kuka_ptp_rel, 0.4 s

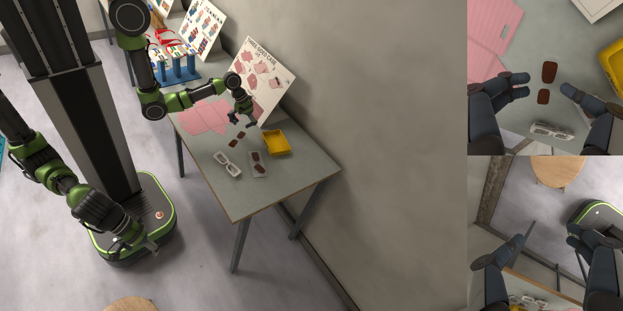R joints -15 10 102 16 -70 162, 574 -47 98, 6 9 -99, -82 -56 -10, 67, tips 0 -43 145, 12 42 146, -12 41 146. L joints 71 -3 112 28 -80 136, 263 588 56, 0 0 -100, 91 42 0, 42, tips 0 30 129, 12 -29 130, -12 -29 130. Torso joints 639. Base. Camera 961 -68 949, -48 44 -76, 59 80 8

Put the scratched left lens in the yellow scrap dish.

R: GRIP(67.9)
L: PTP_REL {A1 -0.45, A2 -0.21, A3 -1.57, A4 0.37, A5 1.24, A6 -1.29}
